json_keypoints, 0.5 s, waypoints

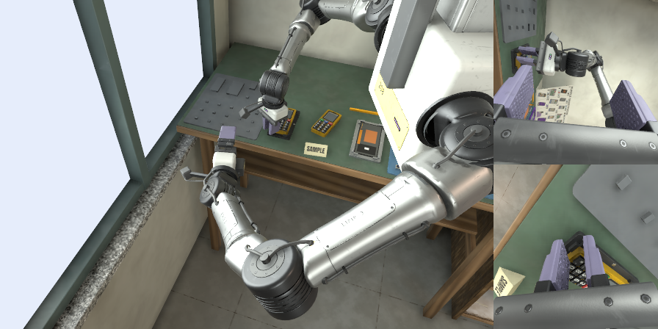R 305 -312 895, 0 0 -100, 55 -84 0, 21. L 445 -81 1045, -12 -99 0, 0 0 100, 94. Base. Camera 433 661 1787, -3 -67 -74, -100 4 1
{"right": {"points": [305.2, -312.2, 1015.5, 293.8, -294.8, 895.6, 316.0, -328.9, 895.4]}, "left": {"points": [459.8, 38.0, 1045.1, 444.8, -81.2, 1101.9, 445.1, -81.0, 987.9]}, "base": [0.0, 0.0, 0.000]}

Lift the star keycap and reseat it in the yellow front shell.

{"right": {"points": [304.4, -314.3, 1013.5, 293.9, -296.7, 893.5, 315.8, -331.0, 893.5]}, "left": {"points": [459.5, 37.0, 1044.7, 445.0, -82.1, 1101.8, 445.6, -82.2, 987.8]}, "base": [-0.3, -0.5, 0.000]}
